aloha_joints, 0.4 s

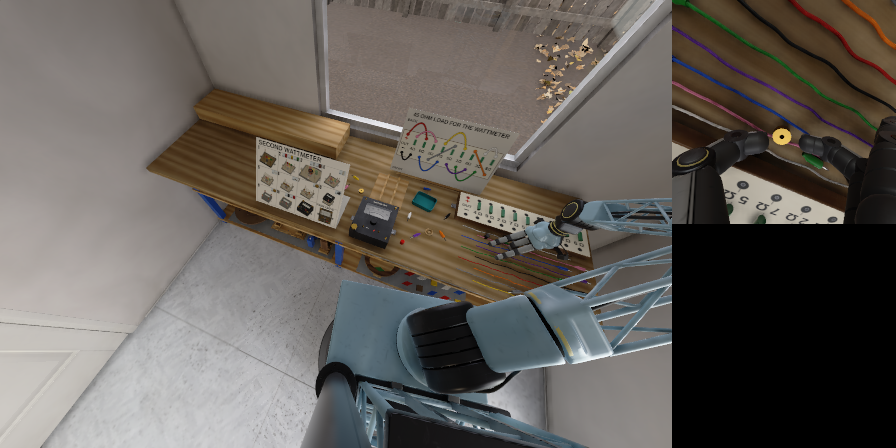R joints 67 57 29 99 -43 36 -120, 531 -484 777, 0 2 -100, -29 96 2, 35, tips 0 -30 158, 30 123 159, 0 28 160, -30 125 157. Torso joints 529. Base. Camera 5 216 1663, 48 10 -87, 20 -98 0
[1.172, 0.995, 0.507, 1.731, -0.742, 0.632, -2.103, 0.23, 0.000, -0.030, 0.158, 0.030, 0.123, 0.159, 0.000, 0.028, 0.160, -0.030, 0.125, 0.157, 0.529, 0.000, 0.000, 0.000]

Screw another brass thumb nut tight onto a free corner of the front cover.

[1.167, 1.008, 0.498, 1.727, -0.749, 0.622, -2.100, 0.23, 0.000, -0.031, 0.158, 0.030, 0.125, 0.156, 0.000, 0.028, 0.161, -0.030, 0.124, 0.158, 0.529, 0.000, 0.000, 0.001]
